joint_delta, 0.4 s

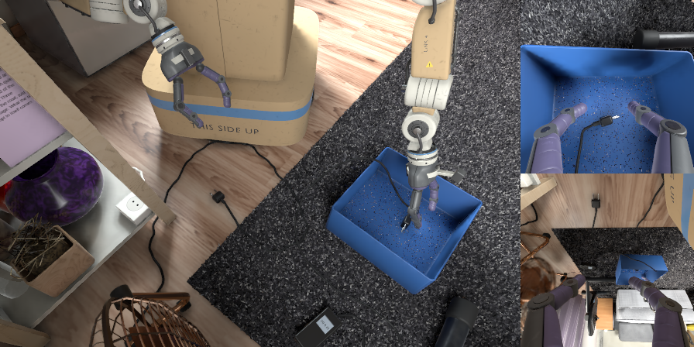R joints 46 17 -61 105 -34 -55 -41, 404 29 296, 36 53 -77, -83 56 0, 64, tips 0 -41 146, 0 40 146. L joints 64 35 -119 33 -3 -13 -104, 474 548 89, 43 31 -85, 78 -60 18, 60, tips 0 39 146, 0 -38 146. Torso joints 27. Camera 902 217 792, -57 -10 -82, -15 99 -1

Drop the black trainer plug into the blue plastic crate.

Rt500500500i500500500 L517523497551496476496517t500510500i500490500
